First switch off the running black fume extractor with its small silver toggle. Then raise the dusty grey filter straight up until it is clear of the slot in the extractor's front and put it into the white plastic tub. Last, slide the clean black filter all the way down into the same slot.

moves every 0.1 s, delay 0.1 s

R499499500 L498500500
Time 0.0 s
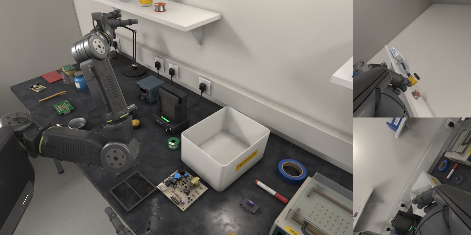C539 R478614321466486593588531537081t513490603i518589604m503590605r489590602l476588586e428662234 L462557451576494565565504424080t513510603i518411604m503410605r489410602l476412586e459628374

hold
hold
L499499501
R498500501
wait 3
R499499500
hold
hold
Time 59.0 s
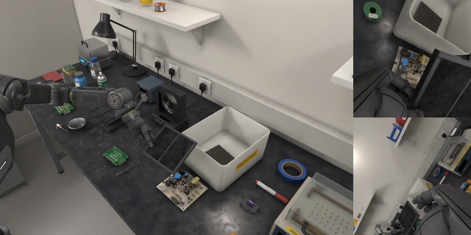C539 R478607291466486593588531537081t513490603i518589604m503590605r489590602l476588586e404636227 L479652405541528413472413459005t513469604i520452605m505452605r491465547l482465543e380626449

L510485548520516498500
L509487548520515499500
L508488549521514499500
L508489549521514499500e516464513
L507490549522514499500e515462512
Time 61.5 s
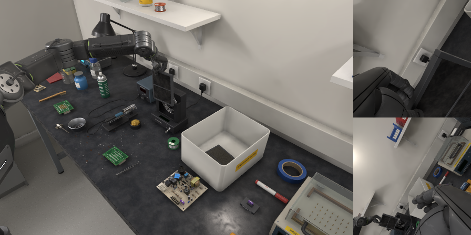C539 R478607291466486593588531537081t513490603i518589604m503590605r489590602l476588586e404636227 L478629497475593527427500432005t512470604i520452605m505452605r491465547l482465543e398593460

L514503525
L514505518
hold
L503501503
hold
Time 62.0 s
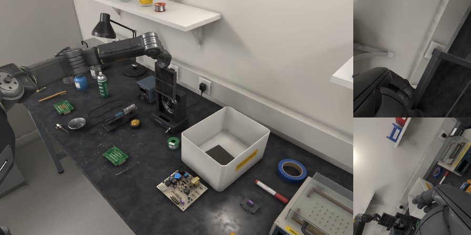C539 R478607291466486593588531537081t513490603i518589604m503590605r489590602l476588586e404636227 L483630506470589534429502430005t512470604i520452605m505452605r491465547l482465543e406598457

hold
hold
hold
hold
L498499498
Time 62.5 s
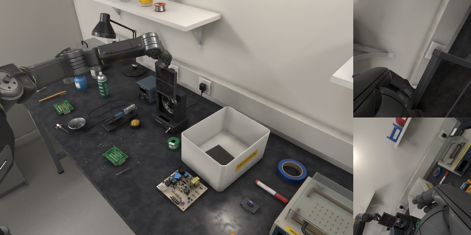C539 R478607291466486593588531537081t513490603i518589604m503590605r489590602l476588586e404636227 L483630506470589534428503430005t512470604i520452605m505452605r491465547l482465543e406599457

L498498497
hold
hold
hold
hold
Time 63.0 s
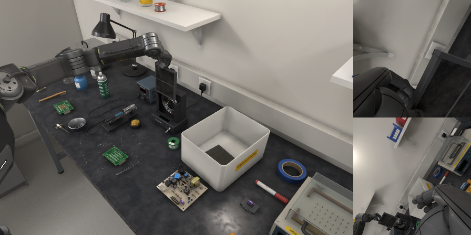C539 R478607291466486593588531537081t513490603i518589604m503590605r489590602l476588586e404636227 L483630505471589534428503430005t512470604i520452605m505452605r491465547l482465543e406599457

L500503501501501498500
L500506503502502496500
L501507504502502496500
L501506504502502496500
L503504504
L504504505
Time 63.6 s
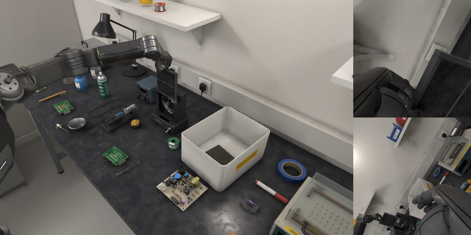C539 R478607291466486593588531537081t513490603i518589604m503590605r489590602l476588586e404636227 L484632507475590536427507432005t512470604i520452605m505452605r491465547l482465543e404599457

L503504503
L501506502
L499508500
L498511499
L498512498
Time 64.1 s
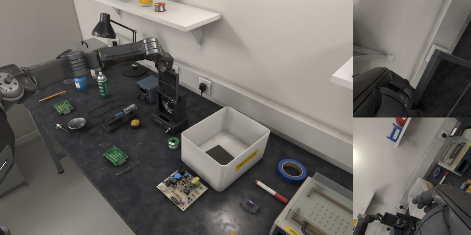C539 R478607291466486593588531537081t513490603i518589604m503590605r489590602l476588586e404636227 L485635508476590537427508432005t512469604i520452605m505452605r491465547l482465543e406601456

L497513497
hold
hold
hold
hold
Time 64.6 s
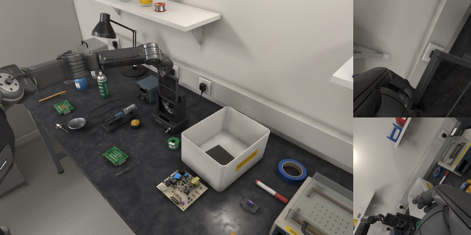C539 R478607291466486593588531537081t513490603i518589604m503590605r489590602l476588586e404636227 L485640508476590537427508432005t512469604i520452605m505452605r491465547l482465543e405601456

L499499499
hold
L497504497
L495513494501500499500
L493523493
L494530494
L498531498499500501500
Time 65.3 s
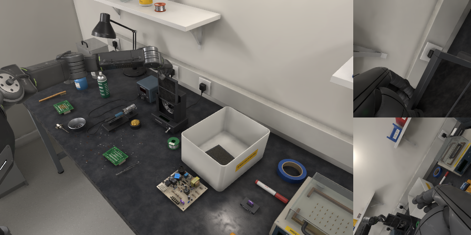C539 R478607291466486593588531537081t513490603i518589604m503590605r489590602l476588586e404636227 L484643507476590538427509432005t512469604i520452605m505452605r491465547l482465543e404602457

L502527503498500502500
L506522506496500503500
L507517507495500504500
L506512506496500504500
Lt503483493i497511495r500499500
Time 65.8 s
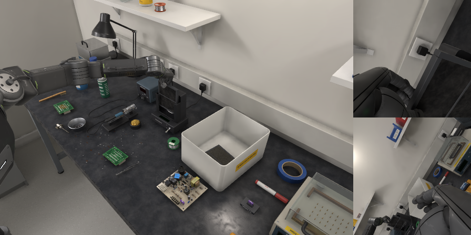C539 R478607291466486593588531537081t513490603i518589604m503590605r489590602l476588586e404636227 L485655509473590533427503432005t512470604i520452605m505452605r491465547l482465543e410608453

L501502501
Lt503482493i498510496m500507497
L500500500
hold
hold
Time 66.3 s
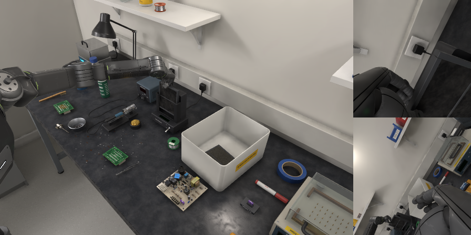C539 R478607291466486593588531537081t513490603i518589604m503590605r489590602l476588586e404636227 L486656509471590532427501432005t512471604i519453605m506453605r491464547l482465543e411609452

hold
hold
hold
hold
hold
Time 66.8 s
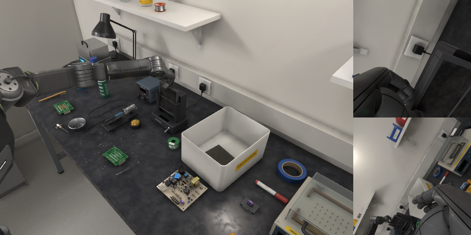C539 R478607291466486593588531537081t513490603i518589604m503590605r489590602l476588586e404636227 L486656509471590533427501432005t512471604i520453605m506453605r491464547l482465543e411609452

hold
Lt503481493i498508497
Lt503483494i498507497
L499500500501500499500t501492498i499503499m499503499
L499502500502500497500t500501500i501500500m500499500
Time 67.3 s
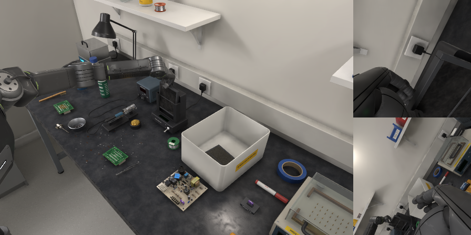C539 R478607291466486593588531537081t513490603i518589604m503590605r489590602l476588586e404636227 L486656509471590533427501432005t512471604i519453605m506453605r491464547l482465543e411609452

L499503500506500494500i501499500
L499503501510499490500t501499500i501500500m501500500
L499504501513499487500t501498499i500498500m500499500
L499505501514500485500t501498499
L499506501515500484500t501503499i501490501m500492500r500501501l500501501
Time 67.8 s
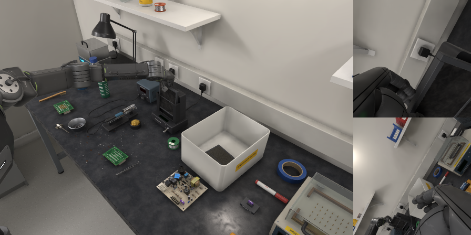C539 R478607291466486593588531537081t513490603i518589604m503590605r489590602l476588586e404636227 L486657509479589541428514432009t511475605i520454604m506452605r491464547l482465543e407609453

L499507500515500484500t501500499i500491501m500496500l500500502
L500500501500500500500t502504499i500486501m500493500r500503503l501502504
Lt502505499i499486500m499493500r500501505l500501503
Lt503505499r500501504l501502504
Lt502502500i500498501l501501503
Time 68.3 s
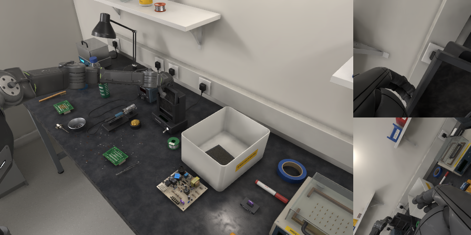C539 R478607291466486593588531537081t513490603i518589604m503590605r489590602l476588586e404636227 L487658510488586550430529434027t512482604i520440605m506444605r491466550l482466546e404610454

L498498499i501503500r500500502
Li501505500
Lt500498501r500500502l500500501
Lr500500502l500500501
L498499498t499500500i500498500m500498500
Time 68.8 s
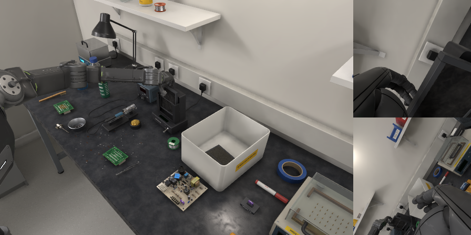C539 R478607291466486593588531537081t513490603i518589604m503590605r489590602l476588586e404636227 L487658510487587548430526434031t514484604i520440605m505440605r492466554l482467549e404610454

L494499495
L490499492
L487499490
L488499490
L490499491
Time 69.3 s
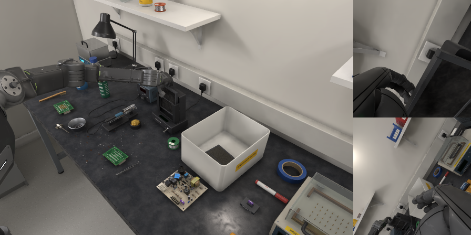C539 R478607291466486593588531537081t513490603i518589604m503590605r489590602l476588586e404636227 L484658508487587548430526434034t513484604i520438605m505438605r492466555l482467550e400607456

L492499493
L493499494
L494499495
L494499495
L495499496
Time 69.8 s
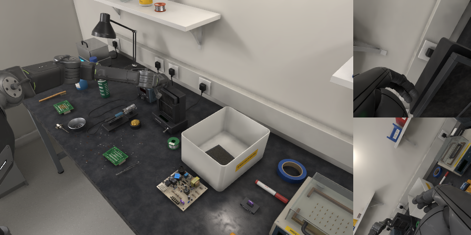C539 R478607291466486593588531537081t513490603i518589604m503590605r489590602l476588586e404636227 L481658505487587548430526434034t513484604i520438605m505438605r492466555l482467550e398605457

L496499497
hold
hold
hold
L492494494t500504500i500496500m500496500
L485489488t500508500i500492500m500491500
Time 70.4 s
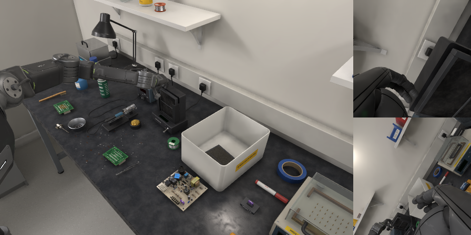C539 R478607291466486593588531537081t513490603i518589604m503590605r489590602l476588586e404636227 L481658505487587548430526434034t513484604i520437605m505438605r492466555l482467550e397604458

L477485481
L471486476
L468488473
L467491472
L472493476
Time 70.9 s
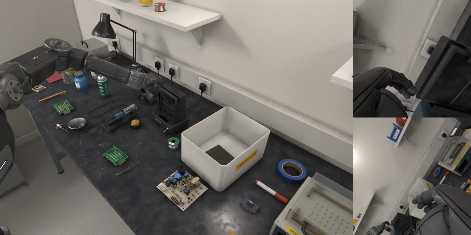C539 R478607291466486593588531537081t513490603i518589604m503590605r489590602l476588586e404636227 L472653498488586549430527434049t513492604i520430605m505429605r492466555l482467550e391590461

L478495481
L486497489
hold
L496499498
hold
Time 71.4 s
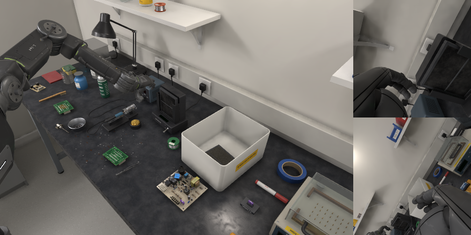C539 R478607291466486593588531537081t513490603i518589604m503590605r489590602l476588586e404636227 L464651491487586549430527434050t513492604i520430605m505429605r492466555l482467550e390577461

hold
hold
hold
hold
hold
